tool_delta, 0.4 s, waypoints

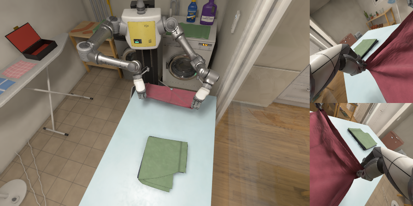R -117 856 716, 1 100 0, 23 0 -97, 0, tips 17 42 134, 25 55 136, 4 53 136, -12 51 131. L 243 856 613, -16 96 -21, 57 27 78, 0, tips 18 -50 133, 27 -58 137, 5 -47 131, -11 -51 131. Base. Camera 986, -3 80 61, 100 4 0

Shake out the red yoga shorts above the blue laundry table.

R468555527493499506500t505536482i495478490m501487493r500501500 L479452540505496491500t504468482i491526488m501502499r500499500 B500500500
